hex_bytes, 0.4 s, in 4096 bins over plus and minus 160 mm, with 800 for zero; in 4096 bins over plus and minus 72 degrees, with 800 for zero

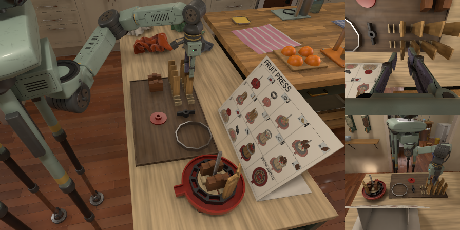R 78 549 808, 0 100 0, -17 0 99, 26. Base. Camera 702, 0 71 70, 100 0 0

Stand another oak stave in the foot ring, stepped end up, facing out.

7F47FD9C6800800800C85800800800
